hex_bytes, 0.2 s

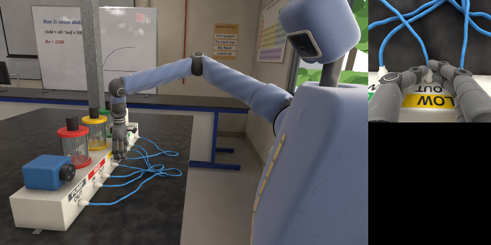R -301 491 1017, 3 100 1, -10 1 -99, 2, tips 0 -14 176, 15 5 178, -15 16 178. Base. Camera 1446, 1 28 96, 100 -4 0

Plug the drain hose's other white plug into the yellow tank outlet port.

8427F7811800800800FFF8008377D28007D37E68007D37E78017FF803
